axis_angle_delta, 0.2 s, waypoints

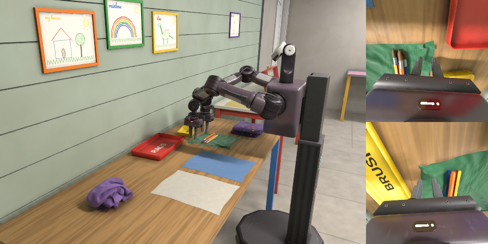R 571 -72 814, 1 0 -100, -100 1 -1, 24. L 579 73 813, 0 0 -100, 100 0 0, 24. Base. Camera -280 1641 1486, 49 -82 -31, -86 -51 0

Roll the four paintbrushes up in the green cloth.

right position: 0.1 0.0 -0.9
left position: 0.1 0.0 -0.8; rotation: -0.97 -0.10 -0.23 0.1
base: 0.0 0.0 0.0
